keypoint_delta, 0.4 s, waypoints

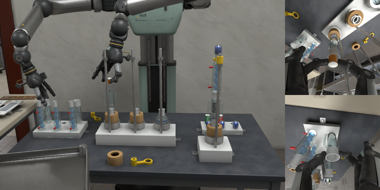R -475 472 1413, 34 94 3, -7 0 100, 27, tips 0 -23 144, 23 86 142, 0 22 145, -23 83 143. L -152 348 1279, -24 96 -18, 63 1 -78, 17, tips 0 20 129, 23 -77 145, 0 -15 130, -23 -88 140. Base. Camera 611, -1 31 95, 100 3 0

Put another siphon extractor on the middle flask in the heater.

R500500500499501514501501486t500527488i500500500m500461480r500495502 L500500501502499494497500502t500501499i500500500m500498500r500499500 B500500500
